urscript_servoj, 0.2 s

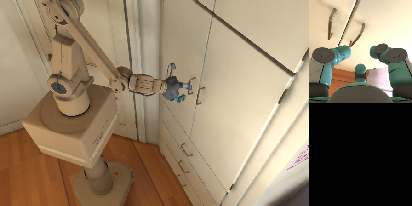R joints -5 17 150 46 45 35, 547 156 1377, 67 57 -49, 65 -76 0, 38, tips 0 -29 119, 25 15 119, -25 15 119. Torso joints 431. Camera 680 -637 2171, -22 63 -74, 95 32 -1
servoj([-0.0880, 0.2984, 2.6231, 0.8035, 0.7774, 0.6061])
rq_move(183)
set_thumb([0.000, -0.029, 0.119])
set_index([0.025, 0.015, 0.119])
set_middle([-0.025, 0.015, 0.119])
set_torso([0.431])

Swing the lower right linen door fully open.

servoj([-0.0937, 0.3250, 2.6363, 0.7981, 0.7747, 0.6126])
rq_move(182)
set_thumb([0.000, -0.029, 0.120])
set_index([0.026, 0.014, 0.119])
set_middle([-0.026, 0.014, 0.119])
